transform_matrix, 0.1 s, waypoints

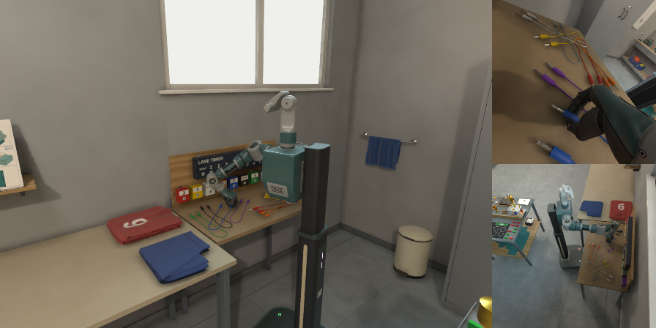R 532 -155 813, 8 -14 -99, -82 -57 1, 12, tips 16 36 122, 24 63 124, 7 63 123, -9 39 60, -21 39 54. Base. Camera -601 1145 1556, 59 -76 -26, -79 -61 0
matrix: 0.563 -0.823 0.083 0.532 -0.811 -0.569 -0.136 -0.155 0.159 0.009 -0.987 0.813; gripper: 0.012; thumb: 0.016 0.036 0.122; index: 0.024 0.063 0.124; middle: 0.007 0.063 0.123; ring: -0.009 0.039 0.060; little: -0.021 0.039 0.054
base: 0.000 0.000 0.000

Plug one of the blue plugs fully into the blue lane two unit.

matrix: 0.562 -0.823 0.081 0.532 -0.811 -0.568 -0.139 -0.156 0.161 0.012 -0.987 0.826; gripper: 0.010; thumb: 0.016 0.036 0.123; index: 0.024 0.061 0.124; middle: 0.006 0.063 0.123; ring: -0.010 0.039 0.060
